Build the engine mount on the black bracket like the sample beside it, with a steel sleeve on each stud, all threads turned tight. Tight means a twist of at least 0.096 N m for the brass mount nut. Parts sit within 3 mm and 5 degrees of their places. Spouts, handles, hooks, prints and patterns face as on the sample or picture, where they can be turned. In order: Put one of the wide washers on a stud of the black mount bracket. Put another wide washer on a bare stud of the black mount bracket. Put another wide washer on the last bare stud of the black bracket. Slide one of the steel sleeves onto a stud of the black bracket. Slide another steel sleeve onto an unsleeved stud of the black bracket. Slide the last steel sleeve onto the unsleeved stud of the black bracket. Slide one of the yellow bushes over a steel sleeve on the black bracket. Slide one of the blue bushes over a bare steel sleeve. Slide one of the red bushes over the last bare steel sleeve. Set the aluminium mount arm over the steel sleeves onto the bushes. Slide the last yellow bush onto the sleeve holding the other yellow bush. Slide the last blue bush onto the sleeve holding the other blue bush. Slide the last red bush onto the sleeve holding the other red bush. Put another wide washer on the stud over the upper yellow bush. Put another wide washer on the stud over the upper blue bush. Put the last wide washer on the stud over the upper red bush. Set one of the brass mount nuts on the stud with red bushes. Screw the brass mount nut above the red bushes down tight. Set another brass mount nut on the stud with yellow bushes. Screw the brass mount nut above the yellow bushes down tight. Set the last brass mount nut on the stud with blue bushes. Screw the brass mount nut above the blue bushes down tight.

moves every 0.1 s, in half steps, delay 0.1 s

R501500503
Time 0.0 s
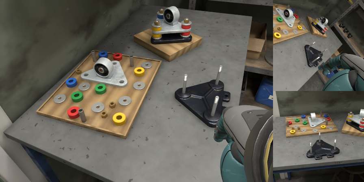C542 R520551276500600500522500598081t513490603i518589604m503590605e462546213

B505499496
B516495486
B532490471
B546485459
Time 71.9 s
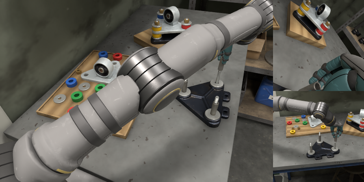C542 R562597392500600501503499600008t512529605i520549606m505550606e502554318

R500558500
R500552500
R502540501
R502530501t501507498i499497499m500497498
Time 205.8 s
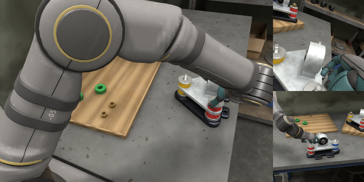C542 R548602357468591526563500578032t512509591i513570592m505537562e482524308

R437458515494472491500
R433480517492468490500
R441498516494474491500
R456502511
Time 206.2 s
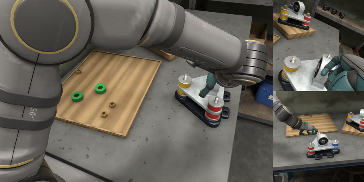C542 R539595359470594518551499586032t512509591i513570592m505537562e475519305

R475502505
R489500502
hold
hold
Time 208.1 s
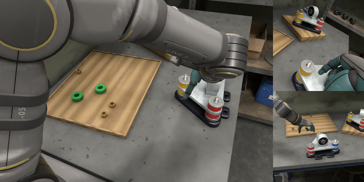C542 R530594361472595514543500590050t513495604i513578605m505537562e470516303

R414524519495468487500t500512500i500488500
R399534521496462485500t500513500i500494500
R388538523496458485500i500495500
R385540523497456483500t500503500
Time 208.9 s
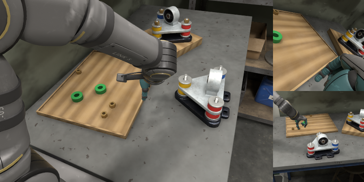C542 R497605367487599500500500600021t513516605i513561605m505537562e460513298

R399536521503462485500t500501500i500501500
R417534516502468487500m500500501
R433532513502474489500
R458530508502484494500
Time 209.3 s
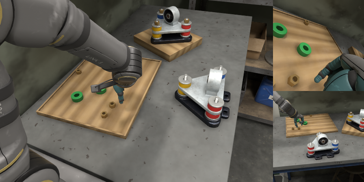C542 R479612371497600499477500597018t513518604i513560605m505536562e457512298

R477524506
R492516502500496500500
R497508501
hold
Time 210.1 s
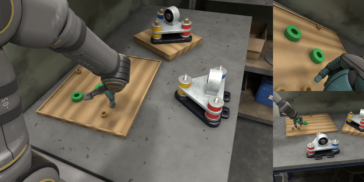C542 R473617372500600500469500595018t513518604i513560605m505537563e457513301

R500516500t500505500i500495500
Rt500504500i500495500
Rt500504500i500495500
Rt500504500i500495500
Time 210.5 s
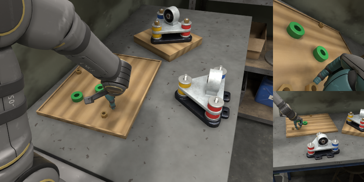C542 R472620372500600500469500595010t513524604i513555605m505537563e459514304

Rt500501499i500498499
Rt500505498i501494498m500500498
Rt501510497i502491497m500500497
Rt501511497i502490497
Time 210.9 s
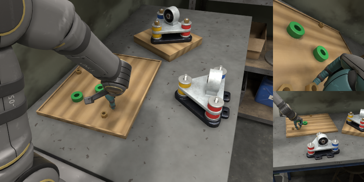C542 R472620372500600500469500595008t513524604i513553605m505537563e459514304

R503498499m500500497
R503490499m500500497
R506480499
R517468497m500500497
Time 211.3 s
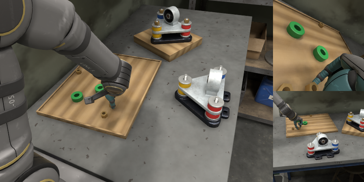C542 R473620372500600500469500595007t513525604i514552605m505537559e459514303

R535460495500498500500
R564458488500496500500
R591462484500494500500m500500498
R612466477500492500500
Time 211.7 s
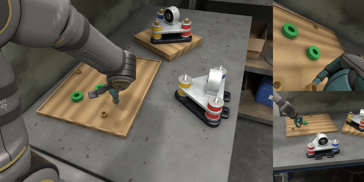C542 R478614371500600500468500595007t513525604i514552605m505537556e458513300

R625466476500492500500
R632464474498490499500m500500498
R632464474498490499500
R632464474498490499500e551524535
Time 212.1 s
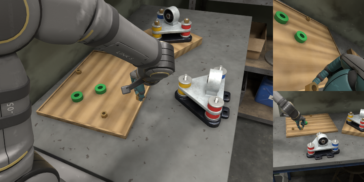C542 R498607367500600500464500593007t513526604i514552605m505537554e463514302

R632464474500492500500e557530537
R633464475500492500500
R631466475500492500500
R625468476500492500500
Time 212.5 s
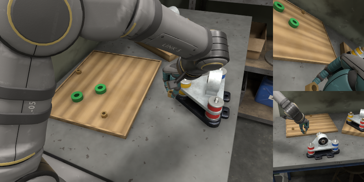C542 R521601362500600500458500591007t513526604i514552605m505537553e473519308

R614470478501492498500
R597478482501494498500
R578488485501494498500
R553502490
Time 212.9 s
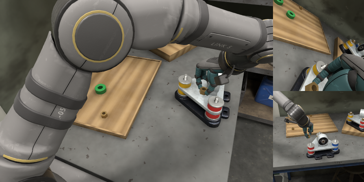C542 R542596358500600500454500589007t513526604i514552605m505537553e486528312

R531510494
R513510499
hold
hold
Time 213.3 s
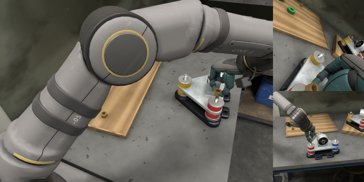C542 R549597357500600500452500588007t513526604i514552605m505537553e492533312

R500500500
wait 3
R500504500
R501508498
R501510498
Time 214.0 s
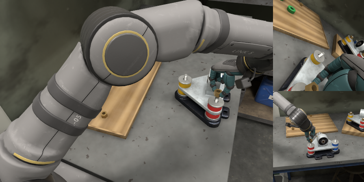C542 R549597357500600500452500588007t513526604i514552605m505537553e492533312

R501510498
R500510500
R500510500t502510498m500501500
R502512501
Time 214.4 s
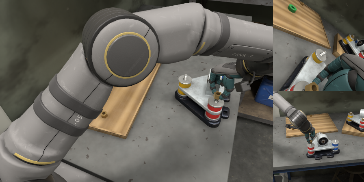C542 R549599357500600500452500588007t513526604i514552605m505537553e492534312

R502512501
R500512500
R500510500
hold
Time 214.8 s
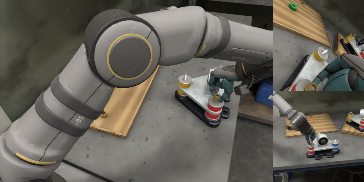C542 R549602357500600500452500588007t514526605i514552605m505538553e493534313

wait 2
Rt501505498i501495498m500500501
Rt500496500i500504500m500500502
Rt499495500i501505500
Rt494497500i505503500m500500502
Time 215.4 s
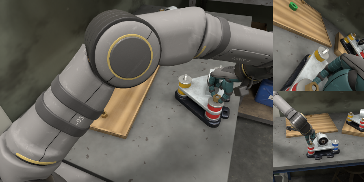C542 R549602357500600500452500588009t514524604i514554605m505538554e493535313

Rt490501500i510499500m500500502
Rt488505500i512495500
Rt491506500i508494500m500500502
Rt498508500i501492499
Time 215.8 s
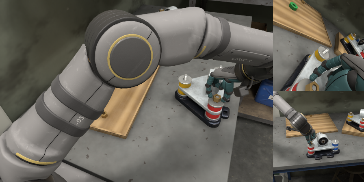C542 R549602357500600500452500588009t503524605i525554605m505538556e493535313

Rt506511499i495489498
Rt510513498i493487496m500500501
Rt511508499i495492497
hold
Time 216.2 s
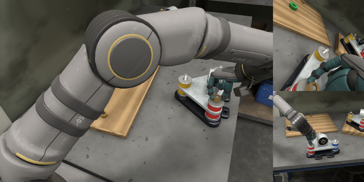C542 R549602357500600500452500588000t503530605i523547605m505538558e493535313

Rt510508498i495492496
Rt510509497
Rt510510497i495491496
Rt510511496i495490496
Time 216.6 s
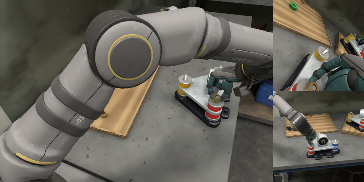C542 R549602357500600500452500588004t507527605i521550605m505538558e493535313

Rt510512496i495490496m500500501
hold
hold
Rt503499499i498501500
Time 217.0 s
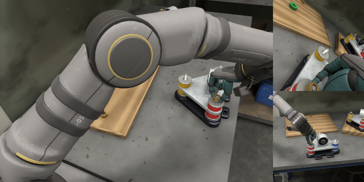C542 R549602357500600500452500588007t513526605i514552605m505538559e493535313

Rt502496499i498504500
Rt501496500i499505500
Rt497497500i503503500
Rt491500500i509501500
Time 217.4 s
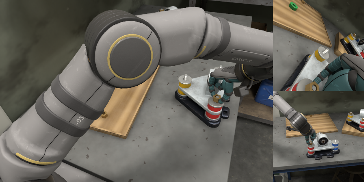C542 R549602357500600500452500588012t515522605i513556605m505538559e493535313

Rt487504500i512497500
Rt488506500i511494500
Rt495508500i505493500
Rt503510499i498490498
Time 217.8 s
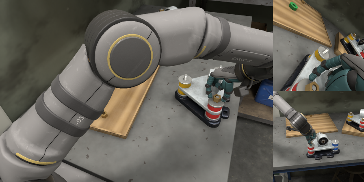C542 R549602357500600500452500588008t502525605i526553606m505538559e493535313

Rt509513498i494487496
Rt511509499i494490497
hold
Ri495492497
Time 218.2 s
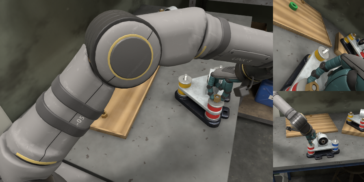C542 R549602357500600500452500588001t504529605i524548605m505538559e493535313

Rt510508497i495492496
Rt510509497i494491496
Rt510510496
Rt510511496i495490496
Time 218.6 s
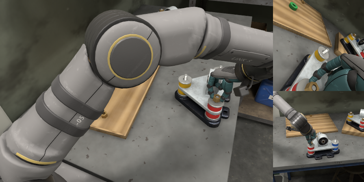C542 R549602357500600500452500588005t508527605i519550605m505538559e493535313

R500500500t509513496
Ri498489496
Rt503500500i497501500
Rt502498500i498503500
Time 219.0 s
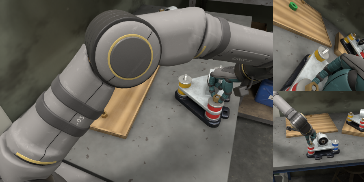C542 R549602357500600500452500588007t514525605i514552605m505538559e493535313

Rt502496500i499505500
Rt499497499i501504499
Rt493498500i506502500
Rt488502500i511498500
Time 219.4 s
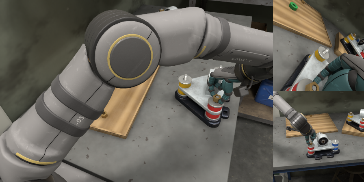C542 R549602357500600500452500588013t514522605i513556605m505538559e493535313

Rt487505500i513495500
Rt492507500i508493500
Rt500510499i501491499
Rt507512498i495488497
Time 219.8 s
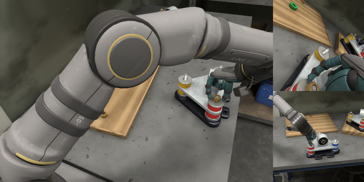C542 R549602357500600500452500588006t501526605i526551605m505538559e493535313

Rt510513498i493487496
Rt510508499i494492497
Rt510507499
Rt511508498
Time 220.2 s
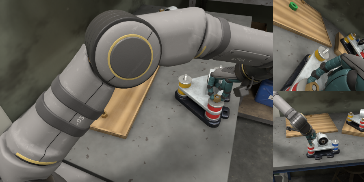C542 R549602357500600500452500588001t504529605i523548605m505538559e493535313

Rt510509497i495492496
Rt510510496
Rt510511496i495491496
Rt509512496i496490496
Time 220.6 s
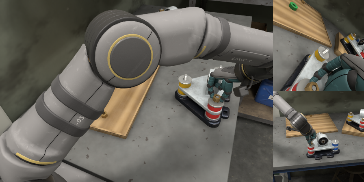C542 R549602357500600500452500588006t509526605i519550605m505538559e493535313

Rt508513496i497489496
hold
Rt502499500i498502500
Rt501496500i498505500
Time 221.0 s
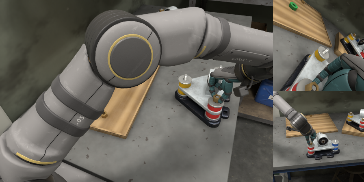C542 R549602357500600500452500588007t514525605i514552605m505538559e493535313

Ri500505500
R500500500t496497500i504503500
Rt490501500i510500500
Rt487504500i513496500
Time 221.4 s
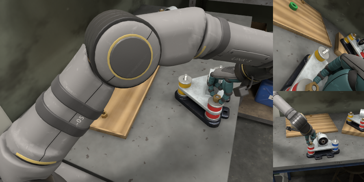C542 R549602357500600500452500588013t513522605i515556605m505538559e493535313

Rt489507499i510494499
Rt496508499i503492499
Rt504511499i496489498
Rt509512498i493487497
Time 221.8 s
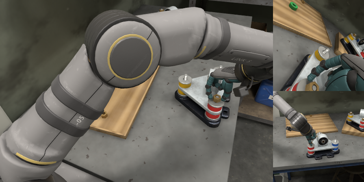C542 R549602357500600500452500588003t502528605i525550605m505538559e493535313

Rt511508499i495491497
hold
Ri495492497
Rt510509497i495492496
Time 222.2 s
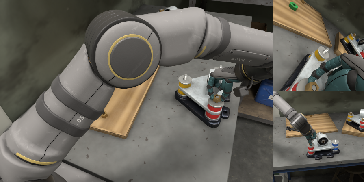C542 R549602357500600500452500588002t505529605i523548605m505538559e493535313

Rt510510497i494492496
Rt510511496
Rt510512496i496490496
Ri497489496
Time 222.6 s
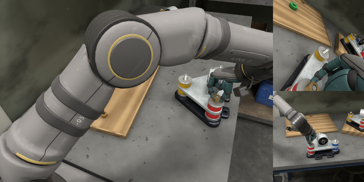C542 R549602357500600500452500588006t509526605i517551605m505538559e493535313

Rt508513496
Rt503500500i497501500
Rt502497500i498504500
Rt502496499i499505500
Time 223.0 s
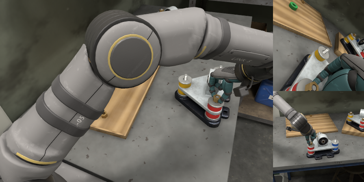C542 R549602357500600500452500588008t514525605i513553605m505538559e493535313

Rt499497500i503503500
Rt493499500i508501500
Rt487503500i512497500
Rt487506500i512495500
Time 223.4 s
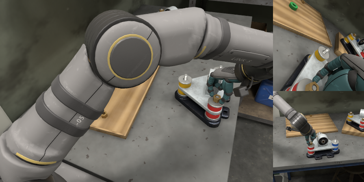C542 R549602357500600500452500588013t511522605i517556605m505538559e493535313

Rt493507499i506493499
Rt501510499i499491498
Rt508512498i494488497
Rt509512498i493488497
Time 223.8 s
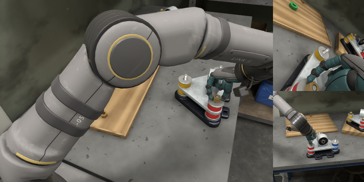C542 R549602357500600500452500588001t502529605i525548604m505538559e493535313

Rt510507499i495492498
Rt510507499
Rt511508498i496492496
Ri495492496
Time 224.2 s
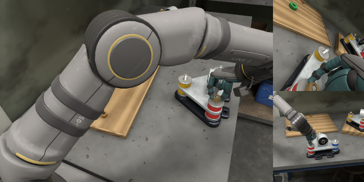C542 R549602357500600500452500588002t505528605i522548606m505538559e493535313

Rt511510497
Rt511511496i495491496
Ri496490496
hold
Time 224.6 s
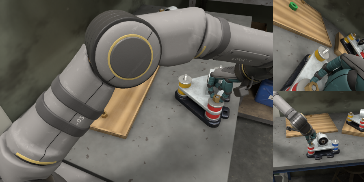C542 R549602357500600500452500588006t510526605i517551605m505538559e493535313

Rt507513496
Rt503498500i498503500
Rt502496500i498505500
Rt500496500i499505500
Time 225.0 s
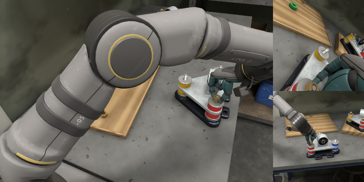C542 R549602357500600500452500588009t514524605i514553605m505538559e493535313

Rt495498500i505502500
Rt489501500i510499500
Rt487505500i513495500
R500500500t490507499i509494499
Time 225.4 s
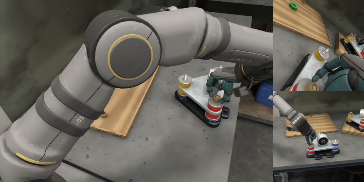C542 R549602357500600500452500588012t508522605i520556606m505538559e493535313

Rt498509499i502492499
Rt506511499i496489498
Rt510512498i493487497
Rt511508499i495491497
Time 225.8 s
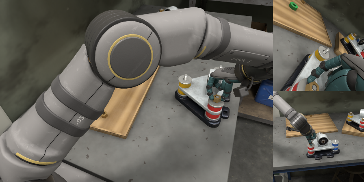C542 R549602357500600500452500588000t503530605i524547605m505538559e493535313

Ri495492497
Rt510508498i495492496
Rt510509497
Rt511510497i495491496
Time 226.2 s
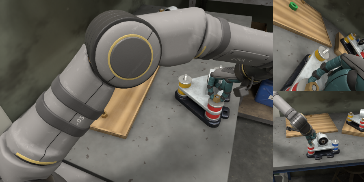C542 R549602357500600500452500588003t505528605i522549605m505538559e493535313

Rt511511496i495491496
Ri495490496
Rt509513496i496489496
hold
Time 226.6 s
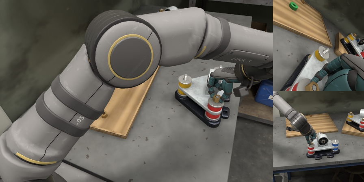C542 R549603357500600500452500588006t511526605i516551606m505538559e493535313

Rt503499500i497501500
Rt502496500i498504500
Rt501496499i499505499
Rt497497499i503503499
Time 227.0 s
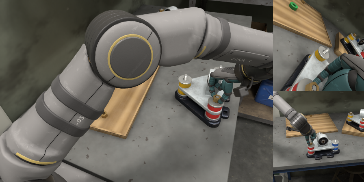C542 R549603357500600500452500588010t515523605i513554606m505538559e493535313

Rt491500500i509501500
Rt487504500i513497500
Rt488506500i512495500
Rt495508500i505493500
